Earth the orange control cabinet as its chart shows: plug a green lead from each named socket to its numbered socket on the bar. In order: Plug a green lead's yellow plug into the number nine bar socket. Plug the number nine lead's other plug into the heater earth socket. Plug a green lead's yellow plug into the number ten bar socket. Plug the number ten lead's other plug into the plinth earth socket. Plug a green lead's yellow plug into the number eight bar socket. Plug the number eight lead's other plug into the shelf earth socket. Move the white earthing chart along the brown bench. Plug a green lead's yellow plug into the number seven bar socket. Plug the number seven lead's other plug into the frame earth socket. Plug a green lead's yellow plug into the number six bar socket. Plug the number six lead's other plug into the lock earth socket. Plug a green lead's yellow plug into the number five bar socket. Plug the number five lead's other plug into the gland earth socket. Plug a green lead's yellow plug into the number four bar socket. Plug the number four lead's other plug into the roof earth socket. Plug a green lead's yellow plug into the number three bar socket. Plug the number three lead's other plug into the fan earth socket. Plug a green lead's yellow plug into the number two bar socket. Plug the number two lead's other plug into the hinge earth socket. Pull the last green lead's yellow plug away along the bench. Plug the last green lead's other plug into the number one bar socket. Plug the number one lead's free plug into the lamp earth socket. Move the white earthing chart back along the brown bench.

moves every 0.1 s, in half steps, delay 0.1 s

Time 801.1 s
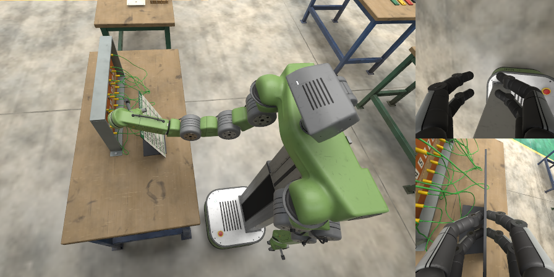C561 R429757425515578561592467519000t518495646i518508645m482507646r482494646e496721384 L634879273528596492405527488040t518528647i518472647m482472647r482528647e613742278

hold
hold
hold
R504498500502500502500t500520489i500467477m500472482r500524487
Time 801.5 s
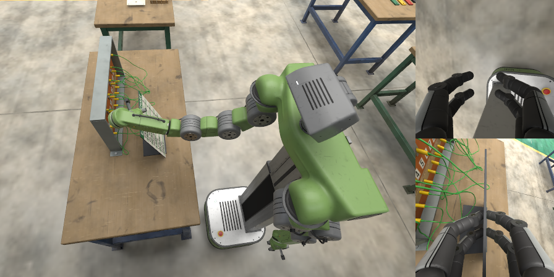C561 R429757425515578561592467519000t518495646i518508645m482507646r482494646e496721384 L634879273528596492405527488040t518528647i518472647m482472647r482528647e613742278

Rt500505498i500491496m500493497r500506498
Rt500499500i500501500m500501500r500499500
R502498500500500500500t500499500i500501500m500501500r500499500
R502500500t500499499i500501499m500501499r500499499 L500500500
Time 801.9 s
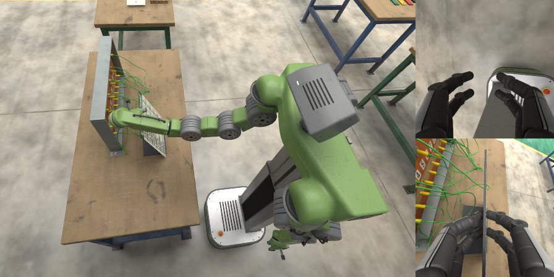C561 R429757425515577562593467519001t518492647i518510646m482509646r482491647e496721384 L634879273528596492405527488040t518528647i518472647m482472647r482528647e613742278

Rt500499499i500502499m500502499r500499499
Rt500493499i500507500m500507500r500494500
Rt500486500i500513501m500512501r500486500
Rt500483500i500514501m500514501r500483500
